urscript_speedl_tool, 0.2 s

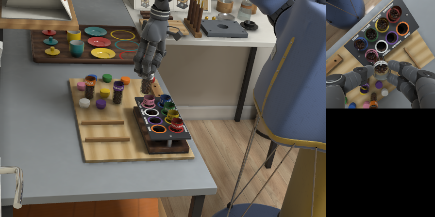R 56 753 1561, -5 100 -6, -50 -8 -86, 26, tips 0 -25 176, 15 24 178, -15 23 177. Base. Camera 960, 7 49 87, 99 -13 0

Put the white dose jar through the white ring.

speedl(in_tool([0.134, 0.028, 0.068, 0.02, 0.01, -0.02]), a=5)
rq_move(237)
set_thumb([0.000, 0.000, 0.000])
set_index([0.000, 0.000, 0.000])
set_middle([0.000, 0.000, 0.000])
set_base([0.000, 0.000, 0.00])
